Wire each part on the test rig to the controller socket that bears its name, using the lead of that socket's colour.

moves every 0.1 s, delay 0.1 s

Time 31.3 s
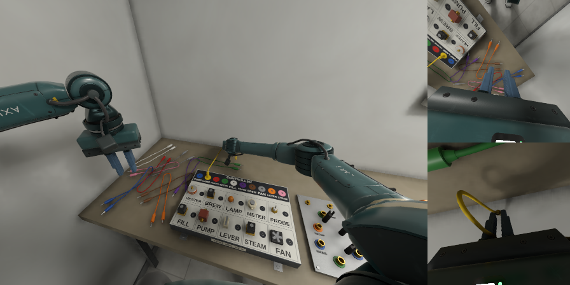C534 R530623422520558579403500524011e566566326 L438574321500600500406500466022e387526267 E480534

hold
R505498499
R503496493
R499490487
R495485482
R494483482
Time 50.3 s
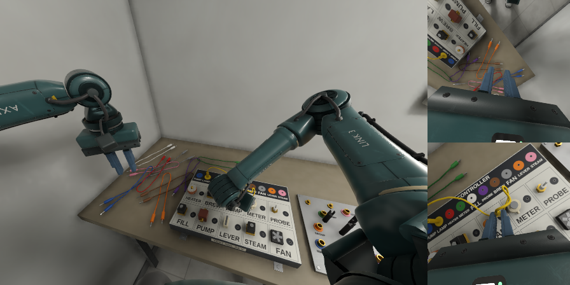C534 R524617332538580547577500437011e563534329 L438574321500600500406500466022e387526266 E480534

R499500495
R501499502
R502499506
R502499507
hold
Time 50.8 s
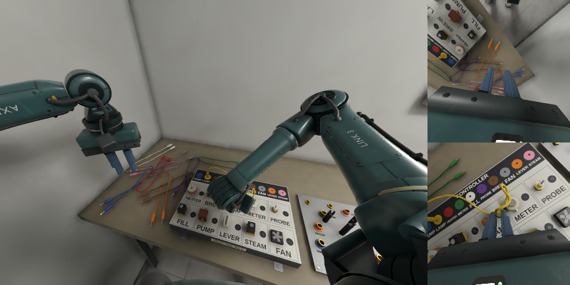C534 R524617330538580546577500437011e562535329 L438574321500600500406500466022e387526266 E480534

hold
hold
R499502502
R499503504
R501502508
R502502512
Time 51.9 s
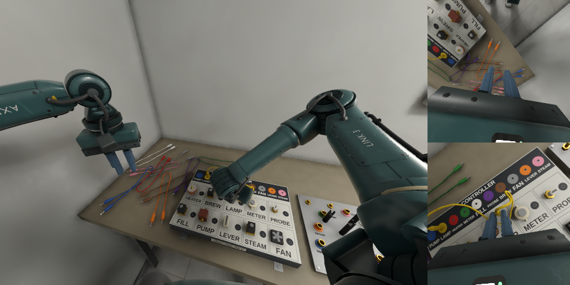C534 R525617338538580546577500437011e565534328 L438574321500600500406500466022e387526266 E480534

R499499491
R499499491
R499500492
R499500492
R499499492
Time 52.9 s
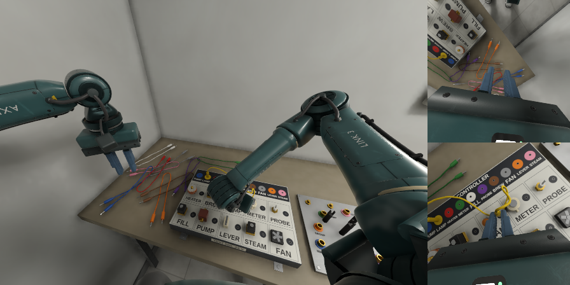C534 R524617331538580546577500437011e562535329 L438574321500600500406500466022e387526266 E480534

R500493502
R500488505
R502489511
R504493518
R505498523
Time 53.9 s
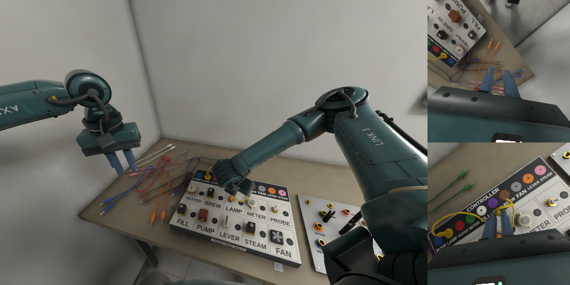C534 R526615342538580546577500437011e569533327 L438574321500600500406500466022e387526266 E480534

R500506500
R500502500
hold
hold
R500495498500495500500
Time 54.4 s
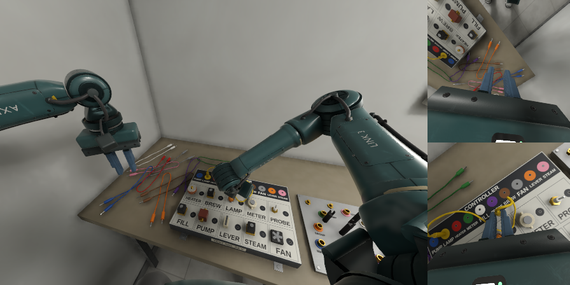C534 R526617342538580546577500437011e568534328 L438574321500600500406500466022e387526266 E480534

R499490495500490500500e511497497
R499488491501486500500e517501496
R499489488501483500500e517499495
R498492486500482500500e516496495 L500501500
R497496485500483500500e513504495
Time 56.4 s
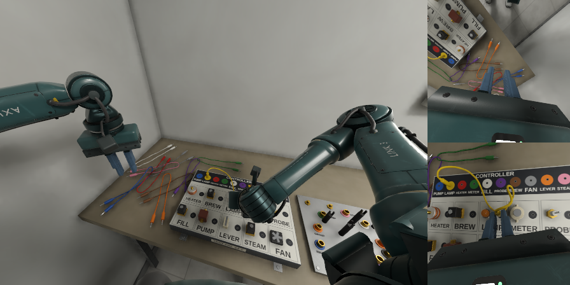C534 R524618330504580560600500493011e583541323 L438575321500600500406500466022e387526266 E480534

hold
hold
R501500500
R501501500
R502503500
R501504500
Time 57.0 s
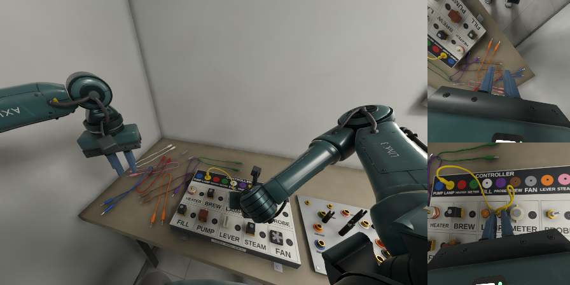C534 R524618330504580560600500493011e584541322 L438575321500600500406500466022e387526266 E480534

R500505500
R500505500e503509499
R500504500e505511498
R500505499e504509499
R500505499e503506499
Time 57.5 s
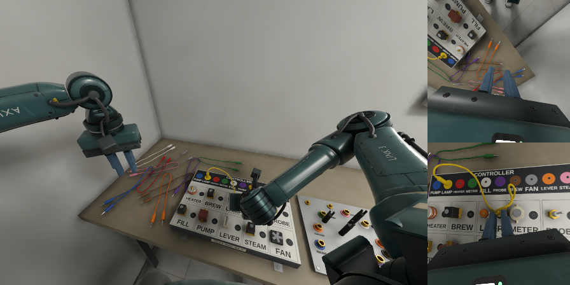C534 R525620331504580560600500493011e585544322 L438575321500600500406500466022e387526266 E480534

Re503504499
hold
hold
hold
R500503499
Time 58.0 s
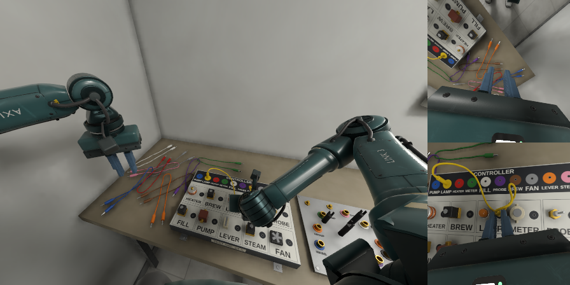C534 R525621331504579561600500493011e586546322 L438575321500600500406500466022e387527266 E480534

R500504499
R500506498
R500506498
R500507498
R500509498
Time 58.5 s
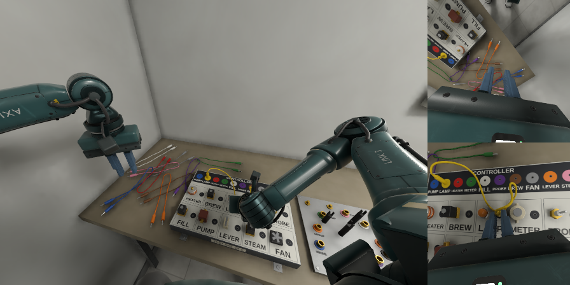C534 R525622331505579561600500492011e585547322 L438575321500600500406500466022e387527266 E480534

R500511497
R500512497
R500511497
R500510497
hold
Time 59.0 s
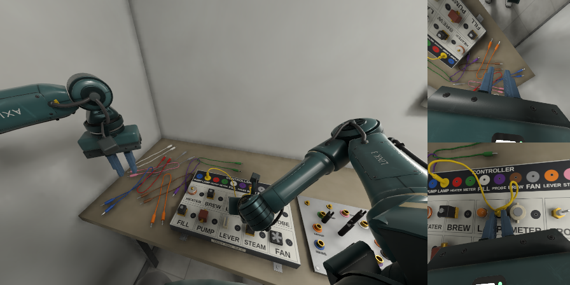C534 R525624331505578562600500492011e584549323 L438575321500600500406500466022e387527267 E480534

hold
R500505498498499500500
R500501500499500500510
R500500500500500500506
hold
hold
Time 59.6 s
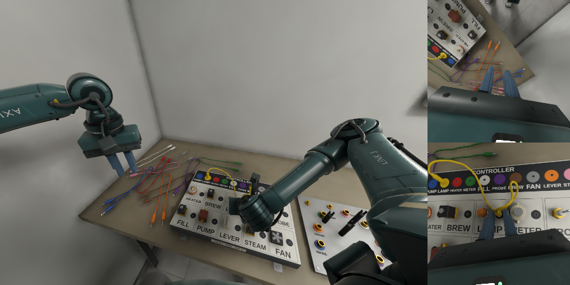C534 R525624331505578563600500492017e584549322 L438575321500600500406500466022e387526266 E480534

R500500500499500500500
R500498499496500500500
R500493497492500501500
R500486494486500501500
R501480491481500501500
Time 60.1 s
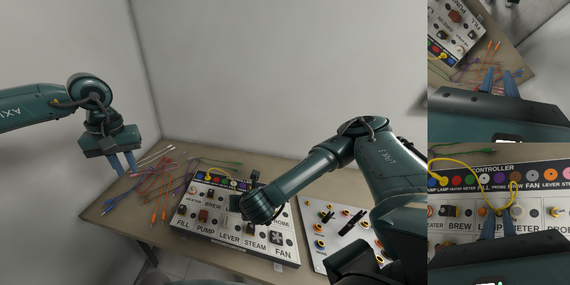C534 R525622330504583555600500492017e586547321 L438575321500600500406500466022e387526266 E480534

R500469490479500501500
R499459491481500501500
R499452493487500500500
R501452496493500500505
R501464498
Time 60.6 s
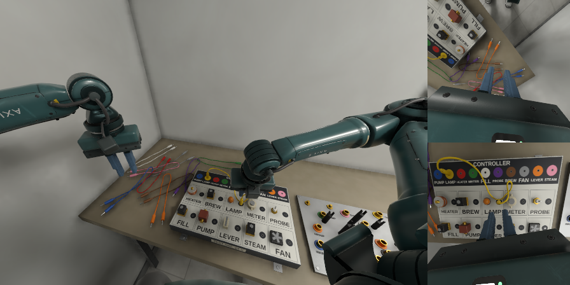C534 R524601325502596527600500492017e596534314 L438575321500600500406500466022e387526266 E480534

R501478500e501488495
R500490501
hold
hold
hold
hold
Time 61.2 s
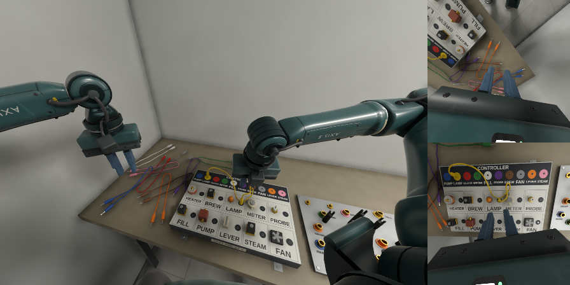C534 R524591325502597526600500492022e597528312 L438575321500600500406500466022e387526266 E480534

hold
B500500497
B500501490
B500502480
B500503469
B501504458
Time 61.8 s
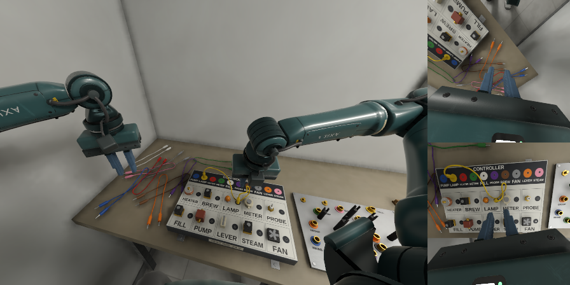C534 R524591325502597526600500492022e596528313 L438575321500600500406500466022e387526265 E480534

B501505449
R500500500 B501506441
B501506434
B501506429
B501507425
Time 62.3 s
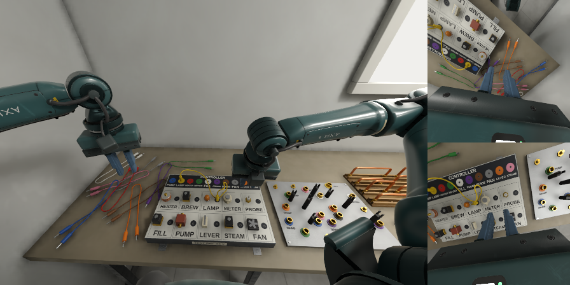C534 R524591325502597526600500492022e595528315 L438575321500600500406500466022e386526263 E480534

B501508423
B501508422
B501507422
B501507424
B501507428
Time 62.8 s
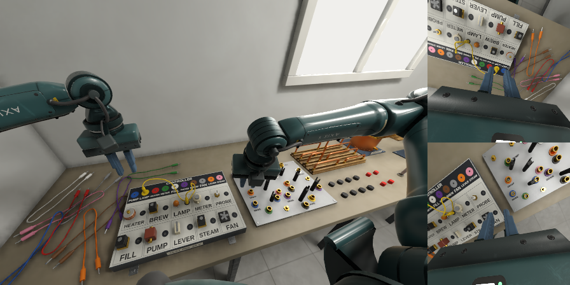C534 R524591325502597526600500492022e597528312 L438575321500600500406500466022e387526266 E480534

B501506434
B501505440
B501505448
B501504457
B500503467
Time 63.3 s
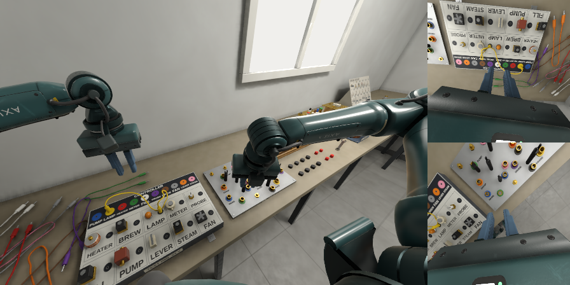C534 R524591325501597526600500492022e596528313 L438575321500600500406500466022e387526264 E480534

B500502477
B500501488
hold
hold
hold
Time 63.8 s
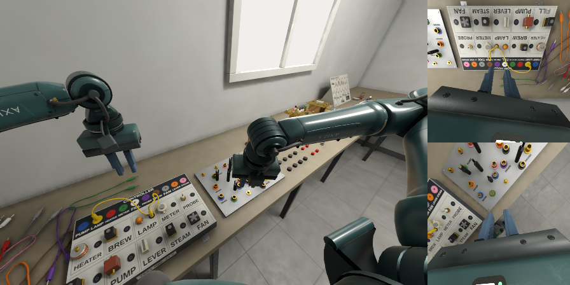C534 R524591325502597526600500492022e597528312 L438575321500600500406500466022e387526266 E480534

hold
E502500
E519500
E548500
E581500
E606500
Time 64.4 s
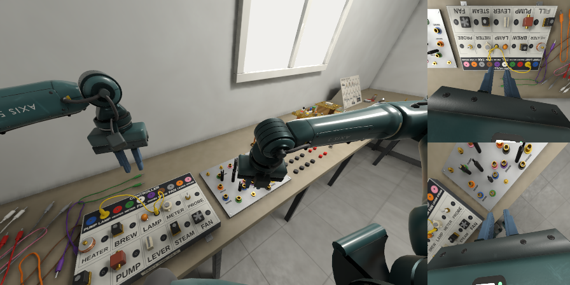C534 R531591322504597525599500485022e603528304 L445575325500600500404500473022e390526274 E484534

E616500
E608500
E581500
hold
hold
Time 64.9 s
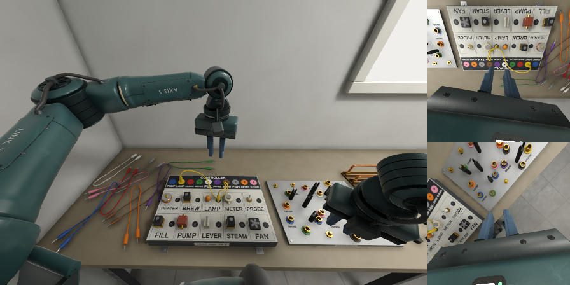C534 R575591290516597520576500435022e627528237 L504575338500600500404500528022e430526324 E516534

hold
hold
hold
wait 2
L500504505498495498522
L500509510496488495500
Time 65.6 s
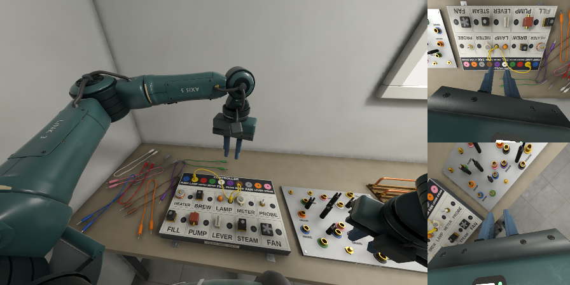C534 R580591285518597519571500430022e627528228 L512575337500600500406500535022e437526328 E520534

L499516518492479492500
L499521526489472488500
L500525530487467486500
L501526532487465486500
L501526533487464486500
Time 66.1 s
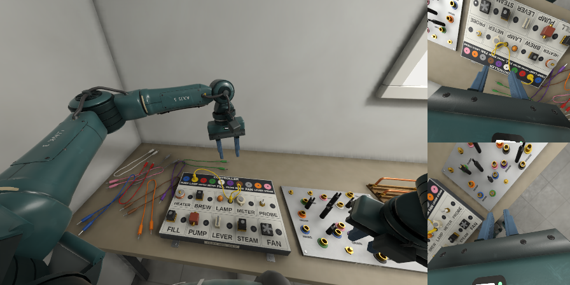C534 R580591285518597519571500430022e627528228 L512584348520597488402519491044e430536329 E520534

L500525534486464485500
L500525535487465485500e485522496
L500525536487465486500e489521496
L500525536487464486500e491523496
L500525537487464485500e492523495
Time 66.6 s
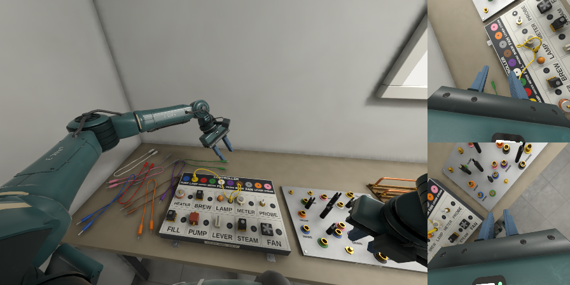C534 R580591285518597519571500430022e627528228 L512598367554584489438530428044e423549327 E520534

L499524538487464485500e494521495
L498524538487465485500e498521496
L498525537487465486500
L498525536488466487500
L499524530490472489500
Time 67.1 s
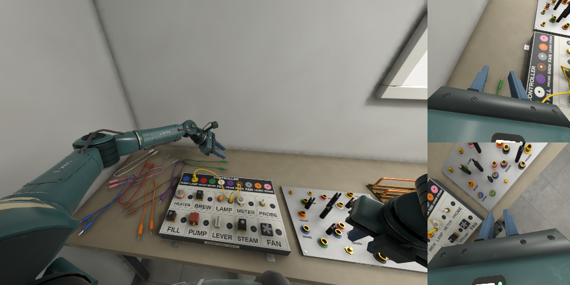C534 R580592285518597519571500430022e627528228 L511610386573567511499517401044e421561325 E520534

L499523521493480492500
L500518511497489495500
L500512504499496498500
hold
L501501500
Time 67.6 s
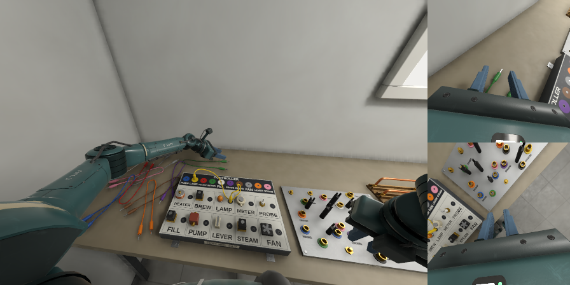C534 R580592285518597519571500430022e627528228 L510623398575559531538500408044e425569324 E520534

hold
hold
L502505500500500500486
L504511501
L505518501
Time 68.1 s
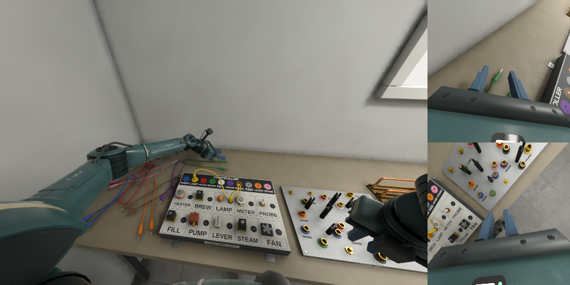C534 R580592285518597519571500430022e627528228 L511623398575559531538500408044e426569324 E520534

L505521501
L503520501
L502516501
L501511500
L500506500
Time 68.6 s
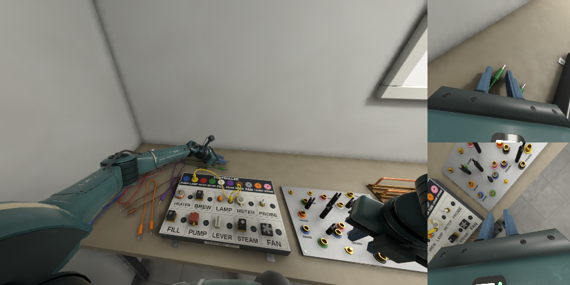C534 R580592285518597519571500430022e627528228 L513633399575559531538500408030e432576323 E520534

hold
hold
L499505500500500501470
hold
hold
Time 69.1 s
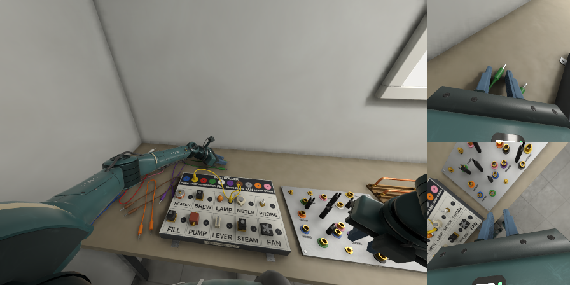C534 R580592285518597519571500430022e627529228 L513634399575558531538500408030e432576323 E520534

hold
hold
hold
L499504501
L499497501
L499488501
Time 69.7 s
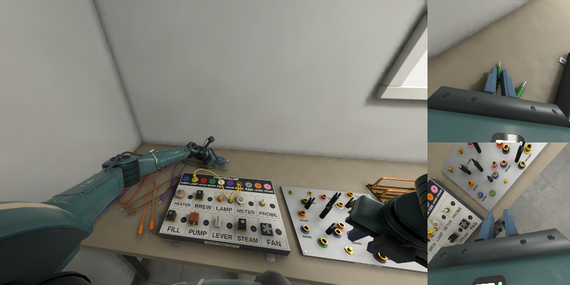C534 R580592285518597519571500430022e627529228 L513634399575558531538500407011e432576323 E520534

L500480501
L500480500
L500488499
hold
hold
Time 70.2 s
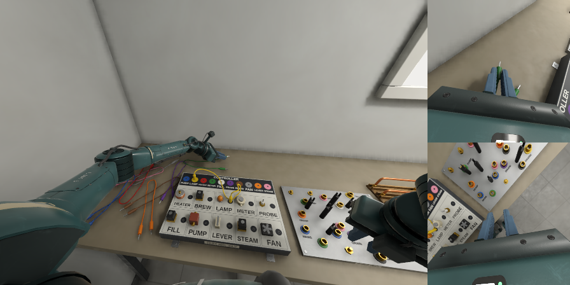C534 R580592285518597519571500430022e627528228 L513626399575559531538500408011e429571324 E520534

hold
L497492501500498500500
L493482502500496500500
L486468503501494500500
L482458503501492499500
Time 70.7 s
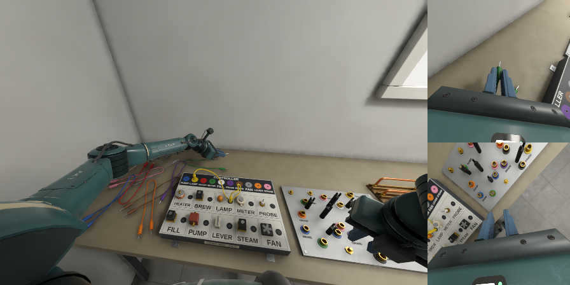C534 R580592285518597519571500430022e627528228 L511623399574559533541500409011e426568324 E520534

L479451503501490499500e471457499
L479449503501489499500e476454498
L478448504500489499500e479457495
L478448504500489499500
L477449504500489499500
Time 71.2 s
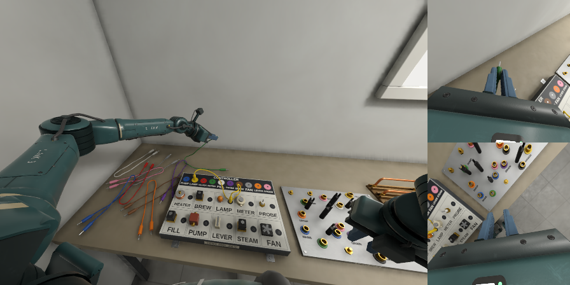C534 R580592285518597519571500430022e627528228 L499594401566557549558501419011e412547323 E520534

L478448504501489499500
L478448504501489499500
L477448504501489499500e487478488
L477448504501489499500e489479488
L478448503501489499500e491482489
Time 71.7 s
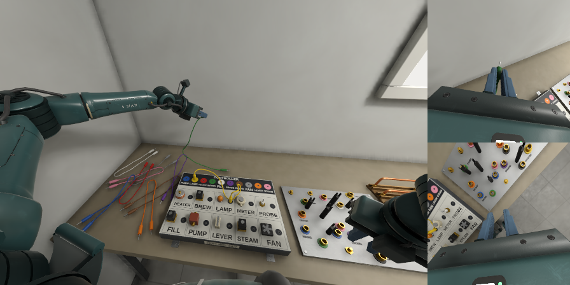C534 R580592285518597518571500430022e627528228 L488568403557555561572502431011e403532317 E520534

L478449503500489499500e493484490
L477448503501489499500e495484491
L477448504501489499500e497484492
L477448503501489499500e499483493
L478448503501489499500
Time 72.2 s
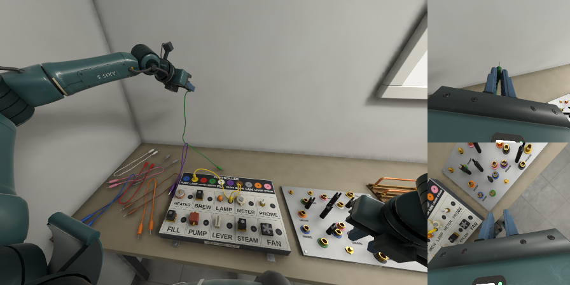C534 R580591285518597519571500430022e627528228 L475539405544553573585501448011e399522311 E520534

L478449503501489499500
L478450503501490499500
L479453503501490499500
L484465502501492500500
L490478501501495500500
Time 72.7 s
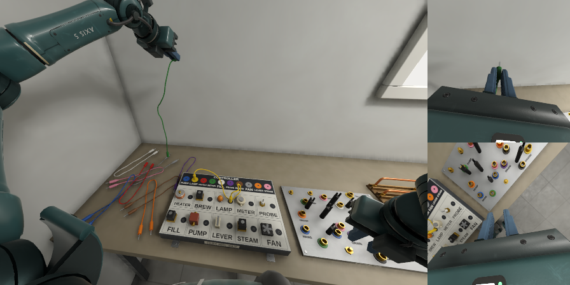C534 R580591285518597519571500430022e627528228 L462510406529550581594500467011e401513309 E520534

L496490501
hold
L500500500
L500500500
hold
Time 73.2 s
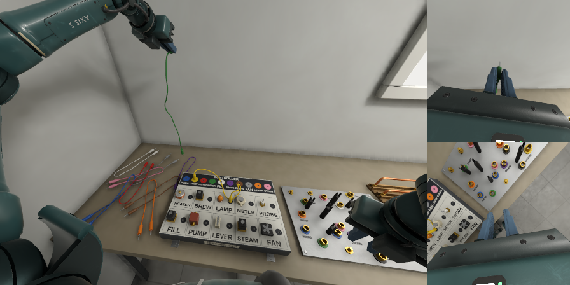C534 R580591285518597519571500430022e627528228 L461506407526550583595500469011e403511309 E520534

hold
hold
hold
hold
hold
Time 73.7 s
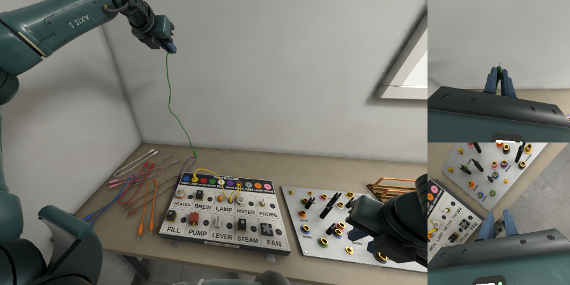C534 R580591285518597519571500430022e627528228 L460506407526550583595500469011e402511309 E520534

hold
hold
hold
hold
hold
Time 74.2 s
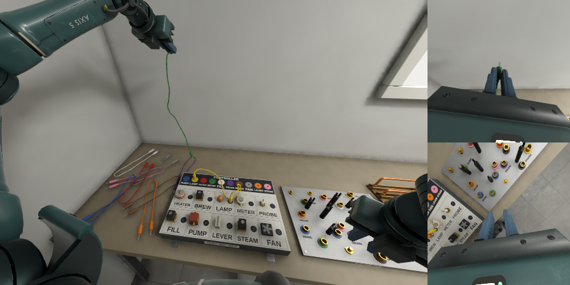C534 R580591285518597519571500430022e627528228 L461506407526550583595500469011e403511309 E520534

hold
hold
hold
hold
hold
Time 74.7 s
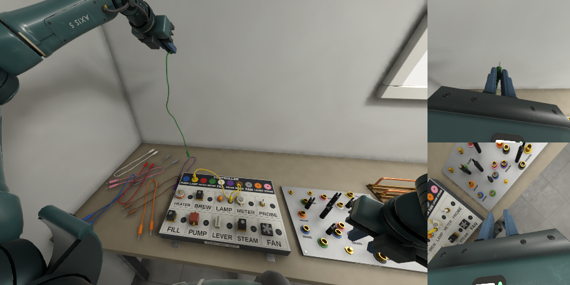C534 R580591285518597519571500430022e627528228 L461506407526550583595500469011e403511309 E520534

hold
hold
hold
hold
hold
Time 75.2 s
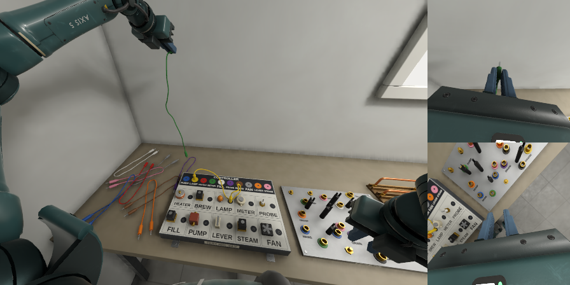C534 R580591285518597519571500430022e627528228 L461506407526550583595500469011e403511309 E520534

hold
hold
hold
hold
hold
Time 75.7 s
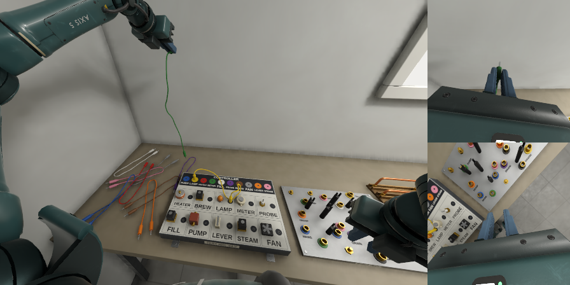C534 R580591285518597519571500430022e627528228 L461506407526550583595500469011e403511309 E520534

hold
hold
hold
hold
hold
